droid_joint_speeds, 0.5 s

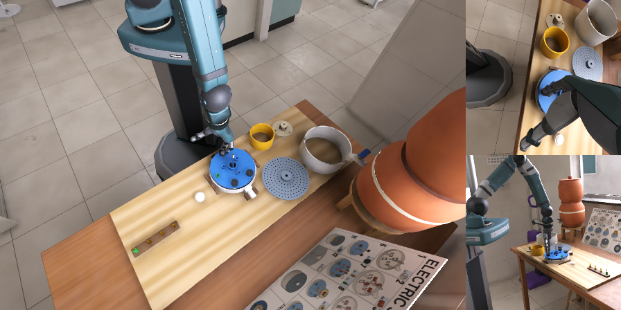R joints -46 42 118 20 -60, 341 256 122, 16 -58 -80, -21 77 -60, 96, tips 15 -12 123, 24 106 124, 6 107 126. Torso joints 728. Base. Camera 732 419 748, -51 -10 -86, -23 97 2

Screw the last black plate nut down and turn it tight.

[-0.08, 0.03, -0.06, 0.04, -2.07, 0.00, 0.000, 0.000, 0.000, 0.000, 0.000, 0.000, 0.000, 0.000, 0.000, 0.000, 0.000, 0.000, 0.000]
